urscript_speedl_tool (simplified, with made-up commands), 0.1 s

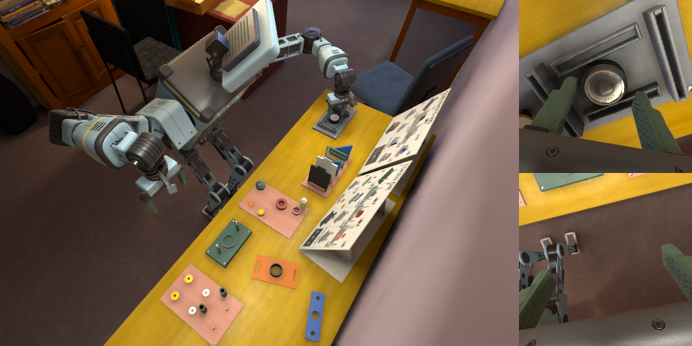R -283 779 453, 0 100 0, -58 0 -81, 110. L 354 1052 1056, 0 100 0, -96 1 -28, 58. Base. Camera 1112, -1 83 56, 100 1 0

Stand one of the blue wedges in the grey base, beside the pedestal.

right: speedl(in_tool([0.000, 0.000, 0.000, 0.00, 0.00, 0.00]), a=5)
right: rq_move(0)
left: speedl(in_tool([0.143, 0.038, -0.114, 0.00, -0.01, -0.40]), a=5)
left: rq_move(186)
set_base([0.000, 0.000, 0.00])
